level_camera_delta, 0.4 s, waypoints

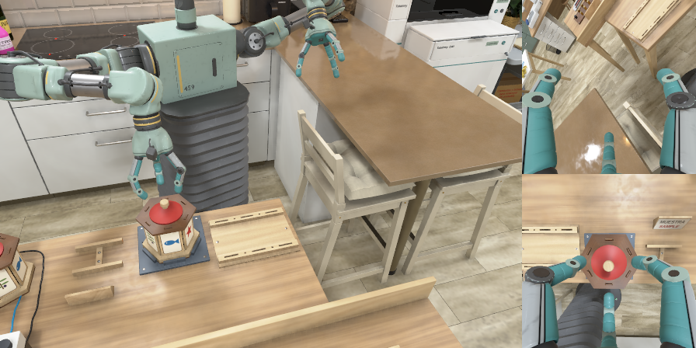R -232 605 697, 10 96 -27, -96 16 22, 75, tips 0 -45 146, 39 23 146, -40 23 147. L 207 470 1110, 14 71 -69, -98 18 -2, 142, tips 0 82 147, 71 -41 147, -71 -41 147. Camera 808, 1 63 78, 100 -2 0

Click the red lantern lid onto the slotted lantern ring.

R488450528471500490501i500500500m500500500 L500500500500500500500
